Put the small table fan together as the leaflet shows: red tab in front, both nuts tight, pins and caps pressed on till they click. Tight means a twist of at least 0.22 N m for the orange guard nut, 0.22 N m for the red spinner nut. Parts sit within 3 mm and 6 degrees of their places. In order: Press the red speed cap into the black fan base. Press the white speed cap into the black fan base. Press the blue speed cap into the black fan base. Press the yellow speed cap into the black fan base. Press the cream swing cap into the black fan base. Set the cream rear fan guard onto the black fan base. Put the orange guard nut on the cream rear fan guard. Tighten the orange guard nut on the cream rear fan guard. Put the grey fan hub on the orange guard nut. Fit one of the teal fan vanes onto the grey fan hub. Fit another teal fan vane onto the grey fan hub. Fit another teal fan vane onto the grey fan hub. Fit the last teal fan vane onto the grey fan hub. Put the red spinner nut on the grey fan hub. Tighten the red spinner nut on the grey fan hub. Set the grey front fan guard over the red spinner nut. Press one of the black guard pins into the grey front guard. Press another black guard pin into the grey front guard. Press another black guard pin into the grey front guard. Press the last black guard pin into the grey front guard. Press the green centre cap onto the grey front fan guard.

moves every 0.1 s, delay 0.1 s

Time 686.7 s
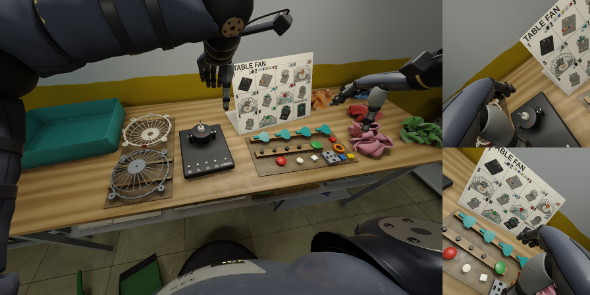C551 R588567339500600500479500598096t515488623i521606624m504606625r487607622l472604602e624516241 L498559350500600500521500402096t515512623i521394624m504394625r487393622l472396602e426519301

hold
B500500495
B501500482
R501500499 B503500464
B504500448
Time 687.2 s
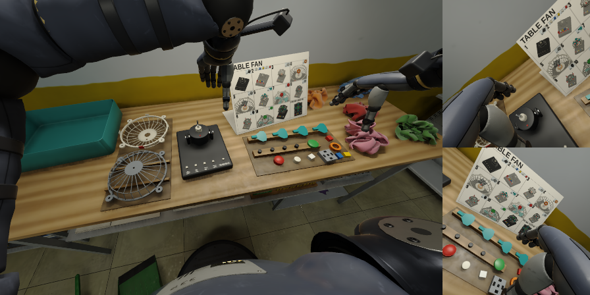C551 R589567339500600500479500598096t515488623i521606624m504606625r487607622l472604602e625516243 L498559350500600500521500402096t515512623i521394624m504394625r487393622l472396602e425519300

L503500500 B505500438
R502500499 B505500433
B505500434
B505500440
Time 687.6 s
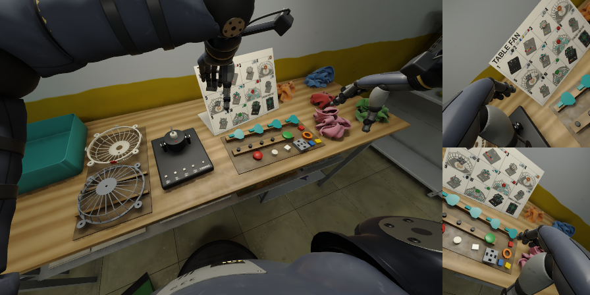C551 R589568339500600500479500598096t515488623i521606624m504606625r487607622l472604602e624516241 L498559350500600500521500402096t515512623i521394624m504394625r487393622l472396602e426519301

B504500452
R498500501 B502500467
B501500485
R497499500 L497500499
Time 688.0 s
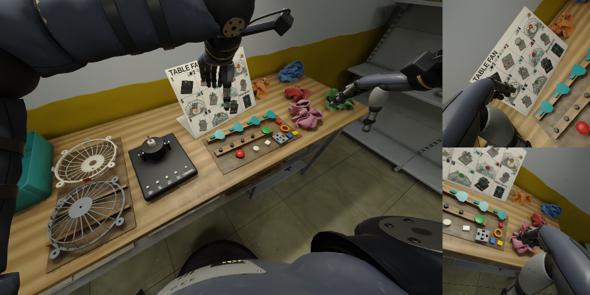C551 R589568339500600500479500598096t515488623i521606624m504606625r487607622l472604602e624516242 L498559350500600500521500402096t515512623i521394624m504394625r487393622l472396602e425519300

L497500500
hold
hold
hold
